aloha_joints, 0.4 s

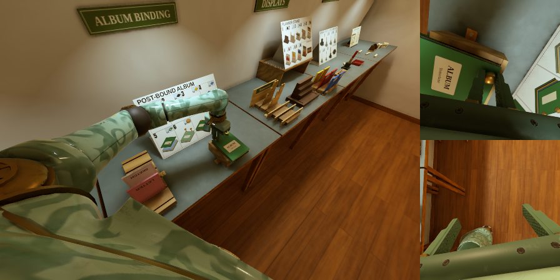R joints 53 120 -22 132 -100 93 11, 305 -433 421, 42 -10 -90, -21 -98 1, 110. L joints 66 30 -70 76 101 -108 58, 533 200 91, 0 -1 -100, 31 95 -1, 19. Torso joints 417. Base. Head 26 49. Camera 112 33 591, 59 28 -75, 43 -90 0
[1.154, 0.522, -1.215, 1.321, 1.754, -1.886, 1.010, 0.17, 0.918, 2.089, -0.388, 2.308, -1.737, 1.624, 0.196, 1.00, 0.417, 0.000, 0.000, 0.000, 0.446, 0.851]

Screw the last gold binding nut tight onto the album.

[1.145, 0.514, -1.205, 1.309, 1.745, -1.890, 0.821, 0.01, 0.915, 2.088, -0.386, 2.307, -1.738, 1.624, 0.197, 1.00, 0.417, 0.000, 0.000, 0.000, 0.444, 0.850]
